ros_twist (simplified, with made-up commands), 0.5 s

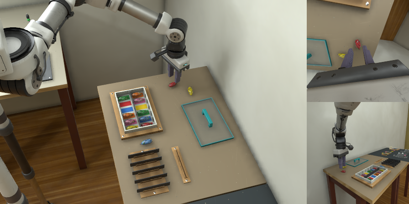R 763 114 49, 1 0 -100, -24 97 0, 30. Base. Camera 303 -786 1071, 25 60 -76, 93 -38 0

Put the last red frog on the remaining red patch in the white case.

twist: {linear: {x: 0.001, y: 0.002, z: -0.055}, angular: {x: 0.00, y: 0.00, z: 0.04}}
gripper: {position: 0.030}
cmd_vel: {linear: {x: 0.000, y: 0.000}, angular: {z: 0.000}}
